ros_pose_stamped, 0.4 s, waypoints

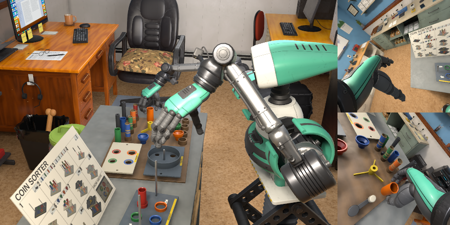R 429 -640 68, 0 0 -100, 94 34 0, 47, tips 15 16 124, 23 78 126, 6 78 125, -10 40 66, -21 39 59. L 425 331 480, 0 -1 -100, -96 -26 0, 96, tips 15 12 123, 21 -106 124, 4 -106 125, -13 -107 122, -28 -104 102. Base. Camera 548 1185 977, -10 -89 -45, -99 11 1
right_pose: {position: {x: 0.4292, y: -0.6404, z: 0.0675}, orientation: {x: -0.576, y: -0.817, z: 0.001, w: 0.002}}
right_gripper: {position: 0.0471}
right_thumb: {thumb_x: 0.0150, thumb_y: 0.0157, thumb_z: 0.1242}
right_index: {index_x: 0.0232, index_y: 0.0779, index_z: 0.1258}
right_middle: {middle_x: 0.0062, middle_y: 0.0777, middle_z: 0.1250}
right_ring: {ring_x: -0.0102, ring_y: 0.0400, ring_z: 0.0660}
right_little: {little_x: -0.0215, little_y: 0.0387, little_z: 0.0594}
left_pose: {position: {x: 0.4251, y: 0.3305, z: 0.4804}, orientation: {x: 0.795, y: -0.607, z: 0.003, w: 0.002}}
left_gripper: {position: 0.0960}
left_thumb: {thumb_x: 0.0151, thumb_y: 0.0120, thumb_z: 0.1231}
left_index: {index_x: 0.0211, index_y: -0.1057, index_z: 0.1242}
left_middle: {middle_x: 0.0040, middle_y: -0.1062, middle_z: 0.1253}
left_ring: {ring_x: -0.0125, ring_y: -0.1069, ring_z: 0.1215}
left_little: {little_x: -0.0281, little_y: -0.1044, little_z: 0.1022}
base: {forward: 0.0000, left: 0.0000, turn_left: 0.000}

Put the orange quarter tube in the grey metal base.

right_pose: {position: {x: 0.4298, y: -0.6401, z: 0.0680}, orientation: {x: -0.576, y: -0.817, z: 0.001, w: 0.001}}
right_gripper: {position: 0.0368}
right_thumb: {thumb_x: 0.0150, thumb_y: 0.0207, thumb_z: 0.1242}
right_index: {index_x: 0.0232, index_y: 0.0720, index_z: 0.1248}
right_middle: {middle_x: 0.0062, middle_y: 0.0727, middle_z: 0.1250}
right_ring: {ring_x: -0.0103, ring_y: 0.0401, ring_z: 0.0658}
right_little: {little_x: -0.0212, little_y: 0.0386, little_z: 0.0593}
left_pose: {position: {x: 0.4249, y: 0.3309, z: 0.4805}, orientation: {x: 0.795, y: -0.607, z: 0.003, w: 0.002}}
base: {forward: 0.0000, left: -0.0001, turn_left: 0.000}
